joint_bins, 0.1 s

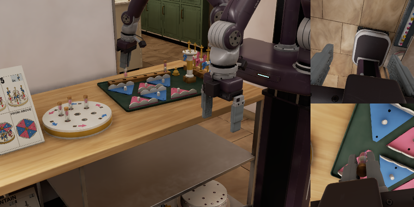R joints 64 35 28 83 -2 22 1, 264 -619 970, 8 -19 -98, -90 -44 1, 17. L joints -3 20 23 100 0 37 3, 440 167 1043, 0 0 -100, 0 -100 0, 94. Torso joints 797. Base. Camera 1074 770 1466, -53 -75 -40, -81 58 -2

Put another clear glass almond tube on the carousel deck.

115 129 128 127 126 128 132 24 128 128 128 128 128 128 128 255 128 128 128 128
